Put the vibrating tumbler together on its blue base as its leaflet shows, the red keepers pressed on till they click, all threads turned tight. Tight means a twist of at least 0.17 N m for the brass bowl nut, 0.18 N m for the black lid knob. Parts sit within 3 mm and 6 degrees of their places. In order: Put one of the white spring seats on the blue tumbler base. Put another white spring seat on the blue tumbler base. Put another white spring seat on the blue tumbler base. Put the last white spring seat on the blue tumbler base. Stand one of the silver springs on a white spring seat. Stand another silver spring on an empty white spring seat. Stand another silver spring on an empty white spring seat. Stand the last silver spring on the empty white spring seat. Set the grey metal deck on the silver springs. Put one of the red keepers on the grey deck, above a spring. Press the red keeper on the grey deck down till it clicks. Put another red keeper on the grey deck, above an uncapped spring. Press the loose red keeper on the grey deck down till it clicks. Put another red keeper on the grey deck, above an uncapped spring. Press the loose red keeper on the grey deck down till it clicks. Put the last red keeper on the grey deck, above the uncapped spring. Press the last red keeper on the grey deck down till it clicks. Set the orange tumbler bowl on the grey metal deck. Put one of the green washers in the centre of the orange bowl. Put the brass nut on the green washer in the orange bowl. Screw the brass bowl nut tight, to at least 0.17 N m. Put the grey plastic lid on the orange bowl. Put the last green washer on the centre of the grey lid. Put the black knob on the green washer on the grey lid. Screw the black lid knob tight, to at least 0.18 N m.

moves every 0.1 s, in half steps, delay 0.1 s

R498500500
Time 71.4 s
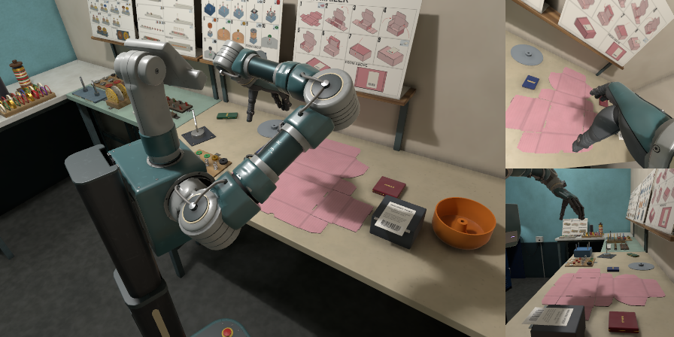C537 R500630491500600499583501556096t515488623i521606624m504606625r487607622l472604602e534585414

B499502501
B497507502
B495514504
B492522507
B488529510
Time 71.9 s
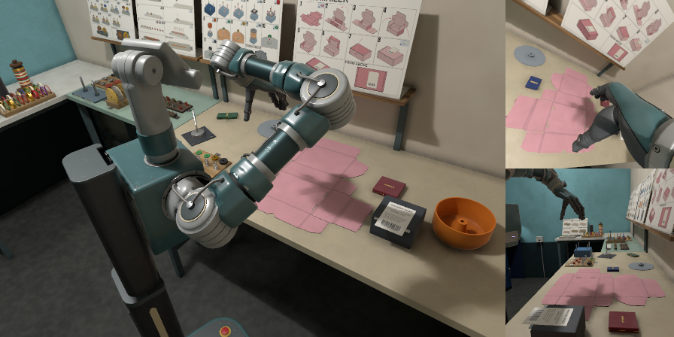C537 R495630495499600499582501557096t515488623i521606624m504606625r487607622l472604602e529585418

R493500503 B485535512
B483541514
B481547516
B479552517
B477556519
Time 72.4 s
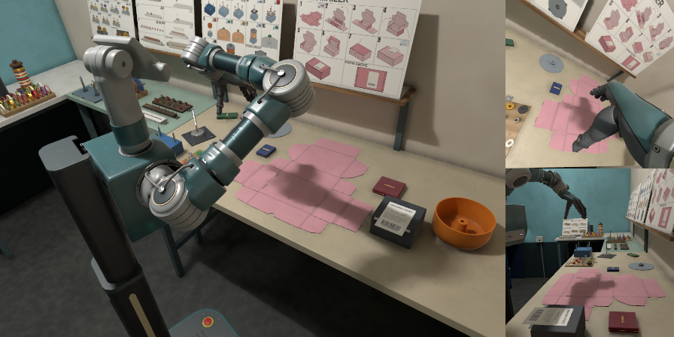C537 R470630511499600499579501562096t515488623i521606624m504606625r487607622l472604602e508585436

B475560520
B474564521
B473567522
B472568523
B471569523
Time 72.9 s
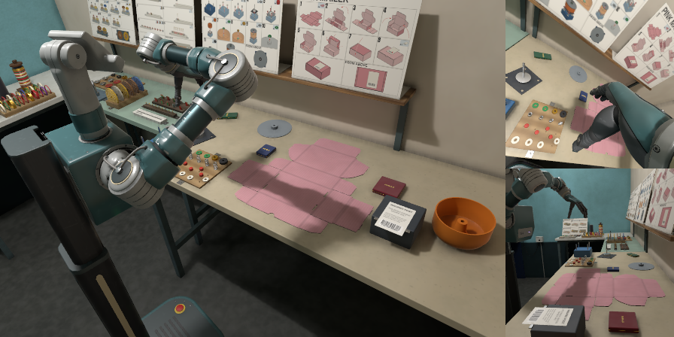C537 R430631533500600499574501567096t515488623i521606624m504606625r487607622l472604602e474585461

B471569523
B471569523
B472568523
B473566522
B474563521
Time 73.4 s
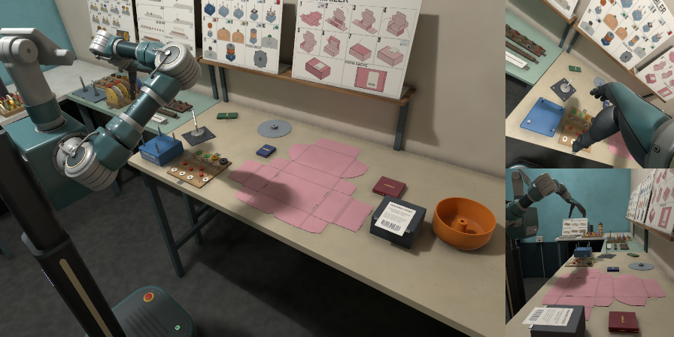C537 R387630553500600499568501573096t515488623i521606624m504606625r487607622l472604602e437585485

B475560520
B477556519
B479551517
B481546515
B484540513
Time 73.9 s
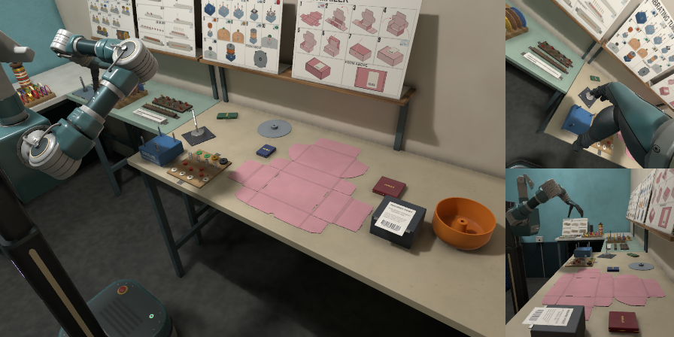C537 R351631566500600499563501578096t515488623i521606624m504606625r487607622l472604602e405585501

B486534512
B489527509
B492521507
B495513504
B498506502
